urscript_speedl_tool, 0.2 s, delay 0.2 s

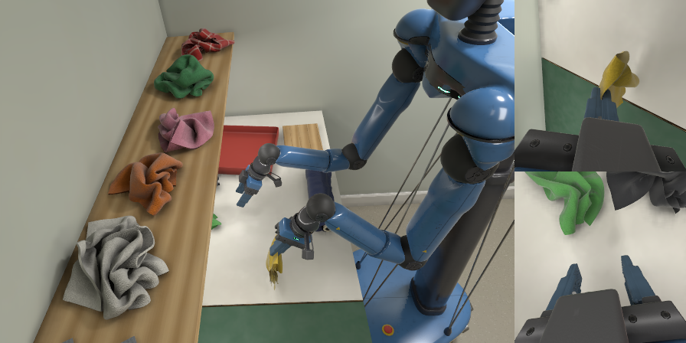R -143 1010 960, -52 85 -5, -8 1 100, 60. L -21 929 655, -57 82 1, 82 57 0, 3. Base. Camera 1855, -5 68 73, 100 8 0

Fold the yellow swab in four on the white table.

speedl(in_tool([0.000, 0.000, 0.000, 0.00, 0.00, 0.00]), a=5) # right
rq_move(93) # right
speedl(in_tool([0.000, 0.000, 0.000, 0.02, 0.01, -0.51]), a=5) # left
rq_move(244) # left
set_base([0.000, 0.000, 0.00])
